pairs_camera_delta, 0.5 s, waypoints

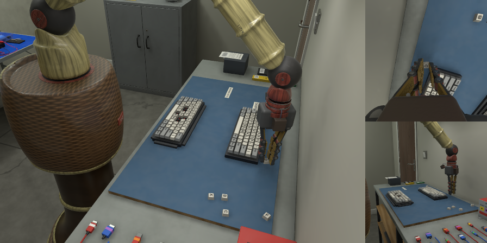R 256 105 889, 1 82 57, -100 1 -1, 14. Base. Camera 657, 0 -82 -57

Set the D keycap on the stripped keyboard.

position x=-116 y=-102 z=+116 rotation rx=-0.2 ry=+8.3 rz=+6.3 grip=-5
